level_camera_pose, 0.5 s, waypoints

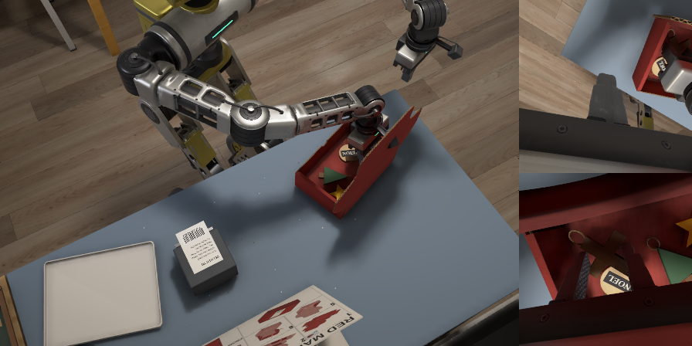R 252 1185 679, 15 98 -14, -67 0 -74, 40. L 336 1021 814, 0 100 1, -66 0 -75, 0. Base. Camera 1235, -3 88 47, 100 4 0
R563796420515598486433500426040 L584755454500600501434500425000 B500500500

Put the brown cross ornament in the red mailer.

R564804419516598486433500426051 L584755454500600501433500425000
